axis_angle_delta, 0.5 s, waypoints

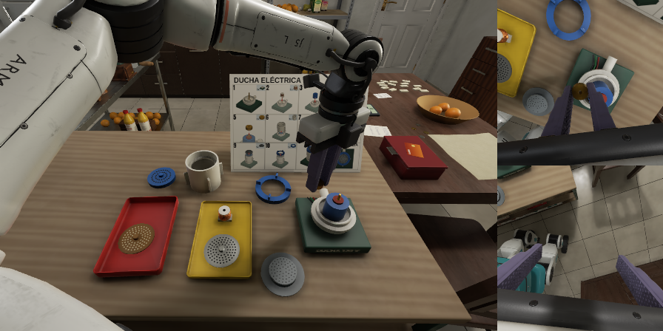R 301 -322 403, 0 0 -100, 0 -100 0, 128. L 532 64 152, 0 0 -100, 86 -52 0, 25. Base. Head 27 41. Camera 145 38 509, 67 34 -65, 45 -89 0

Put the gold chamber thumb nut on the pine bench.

right position: 0.0 0.0 0.0; rotation: -0.99 -0.10 -0.04 0.1
left position: -2.1 7.5 -7.5; rotation: 0.00 0.00 -1.00 52.9; gripper: 0.0
base: 0.0 0.0 0.0
